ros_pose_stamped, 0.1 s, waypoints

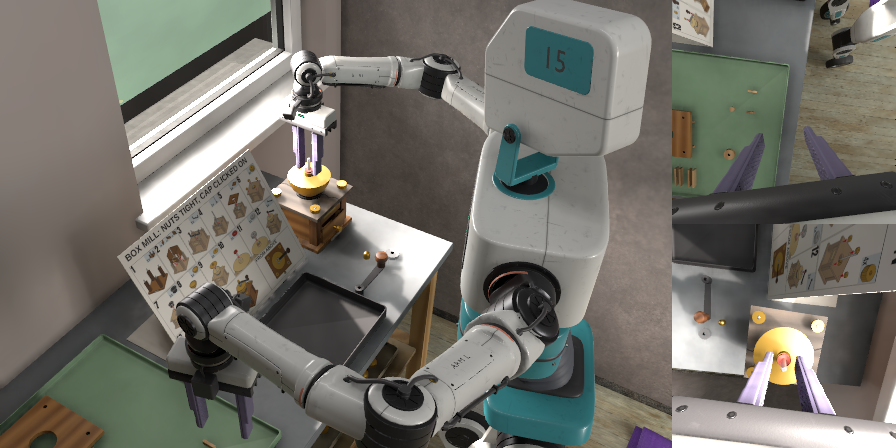R 543 -348 189, 0 0 -100, 94 -33 0, 36. L 470 400 227, 0 0 -100, -100 3 0, 64. Base. Camera 137 1009 1215, 18 -74 -65, -97 -24 0
right_pose: {position: {x: 0.5431, y: -0.3477, z: 0.1893}, orientation: {x: -0.816, y: -0.579, z: 0.000, w: 0.000}}
right_gripper: {position: 0.0358}
left_pose: {position: {x: 0.4701, y: 0.3996, z: 0.2271}, orientation: {x: 0.697, y: -0.717, z: -0.001, w: 0.001}}
left_gripper: {position: 0.0639}
base: {forward: 0.0000, left: 0.0000, turn_left: 0.000}

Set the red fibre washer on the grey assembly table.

right_pose: {position: {x: 0.5428, y: -0.3475, z: 0.1883}, orientation: {x: -0.815, y: -0.579, z: -0.001, w: 0.001}}
right_gripper: {position: 0.0000}
left_pose: {position: {x: 0.4695, y: 0.3999, z: 0.2273}, orientation: {x: 0.697, y: -0.717, z: -0.001, w: 0.001}}
base: {forward: -0.0001, left: 0.0000, turn_left: 0.000}
